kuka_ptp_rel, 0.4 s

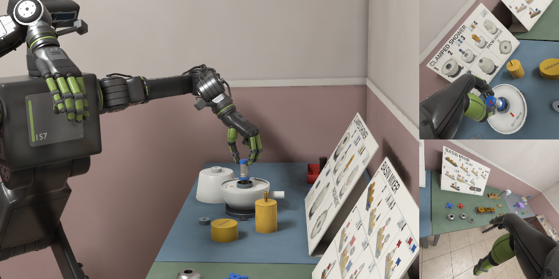R joints 112 37 -74 93 -101 97 -127, 520 -158 375, 0 0 -100, 100 0 0, 96, tips 15 -12 123, 21 106 124, 4 106 125, -13 107 122, -28 104 102. L joints 107 85 -103 123 61 -75 64, 433 398 151, -1 0 -100, -92 -39 0, 18, tips 15 -30 124, 24 -64 125, 6 -63 125, -10 -43 56, -22 -42 50. Torso joints 366. Base. Camera 1690 -722 586, -76 61 -22, 63 78 -4

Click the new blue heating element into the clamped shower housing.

L: PTP_REL {A1 -0.18, A2 0.04, A3 -0.09, A4 0.10, A5 -0.21, A6 0.15, A7 0.17}
L: GRIP(3.2)
